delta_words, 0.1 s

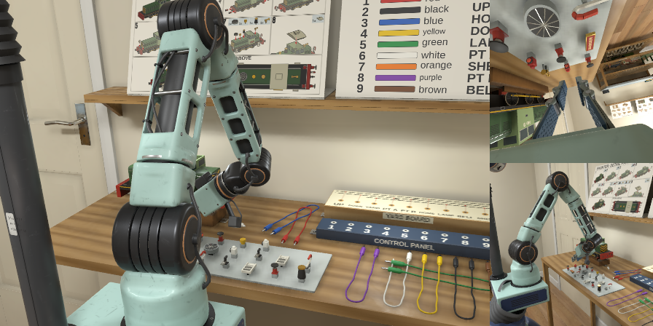R -205 499 1108, -75 58 31, -39 0 -92, 25. Base. Camera 1376, -2 31 95, 100 5 0

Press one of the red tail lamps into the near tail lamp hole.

R left 1 B500500500
